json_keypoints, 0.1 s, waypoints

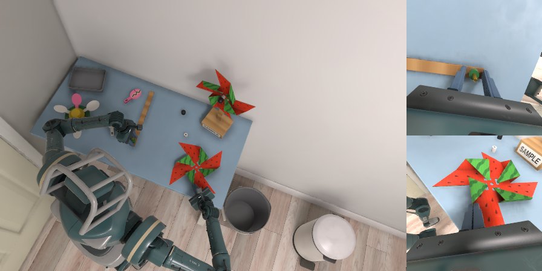R 398 -210 21, 41 67 -62, 91 -30 28, 1. L 399 186 25, 8 -27 -96, -95 -31 0, 37. Base. Camera 15 -376 1612, 36 17 -92, 59 -80 8
{"right": {"points": [349.2, -290.2, 95.3, 388.8, -206.8, 18.0, 407.5, -212.9, 23.8]}, "left": {"points": [389.4, 218.4, 140.6, 372.4, 177.5, 25.6, 426.4, 195.2, 25.3]}, "base": [0.0, 0.0, 0.000]}

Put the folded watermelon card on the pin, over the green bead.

{"right": {"points": [356.2, -239.0, 148.2, 382.0, -150.3, 71.1, 401.0, -153.1, 76.7]}, "left": {"points": [392.0, 250.7, 204.5, 374.7, 210.0, 89.4, 428.8, 227.3, 89.2]}, "base": [-0.1, -0.1, 0.000]}
